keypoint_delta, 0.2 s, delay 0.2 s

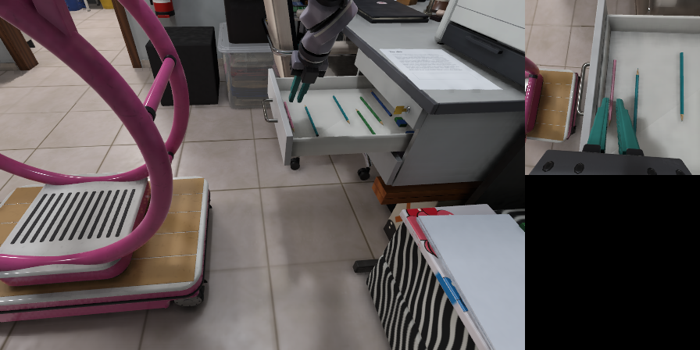R 96 340 675, -13 91 39, 99 10 9, 12. Camera 419, 1 68 73, 100 -1 0

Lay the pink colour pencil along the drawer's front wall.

R488434490498512493581496498
